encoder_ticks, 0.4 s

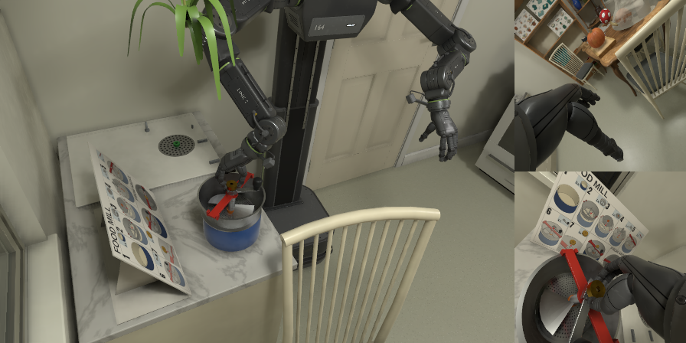R joints 84 55 -124 84 65 -80 147, 463 -451 198, 0 1 -100, -27 -96 -1, 24, tips 13 21 104, 20 58 105, 5 57 105, -8 34 48, -18 33 44. L joints 47 44 -66 108 27 -72 62, 533 159 257, 0 0 -100, -100 0 0, 81, tips 13 10 103, 18 -89 104, 3 -89 105, -11 -90 102, -24 -88 86. Torso joints 937. Base. Camera 1180 -667 898, -70 28 -65, 33 94 6
3001,2670,641,3009,2791,1134,3723,24,13,21,104,20,58,105,5,57,105,-8,34,48,-18,33,44,2586,2546,1293,3273,2359,1229,2754,81,13,10,103,18,-89,104,3,-89,105,-11,-90,102,-24,-88,86,937,0,0,2048

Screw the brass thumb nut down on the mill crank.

3043,2581,545,2872,3028,1121,3846,25,13,20,104,20,59,105,5,58,105,-8,34,49,-18,33,44,2586,2548,1294,3277,2359,1228,2756,81,13,10,103,18,-89,104,3,-89,105,-11,-90,102,-24,-88,86,937,0,0,2048
